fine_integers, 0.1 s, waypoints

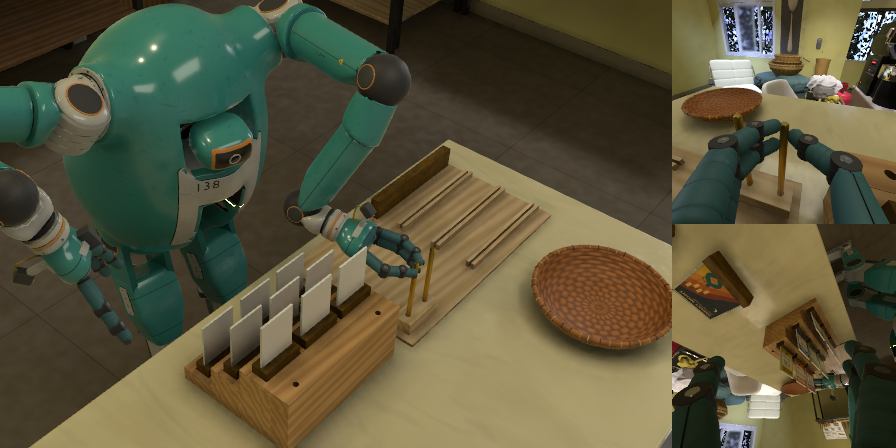R 379 -391 1094, 22 42 -88, -89 45 -1, 126, tips 0 -75 146, 12 74 147, -12 74 147. L 499 148 908, 92 33 -22, 34 -94 0, 7, tips 0 12 146, 12 -11 147, -12 -11 147. Base. Camera 1231 -852 2025, -52 56 -64, 70 71 5
37910,-39085,109435,-14181,22887,3470,12610,0,-7494,14556,1151,7368,14672,-1151,7370,14671,49878,14788,90829,-22667,-3936,-18043,658,0,1237,14645,1152,-1145,14727,-1151,-1117,14726,0,0,0

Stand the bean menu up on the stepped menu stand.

37926,-39012,109407,-14075,22996,3402,12610,0,-7487,14559,1151,7360,14675,-1152,7360,14675,49878,14788,91229,-22665,-4045,-18015,0,0,337,14145,1152,-545,14427,-1151,-517,14426,-5,32,9
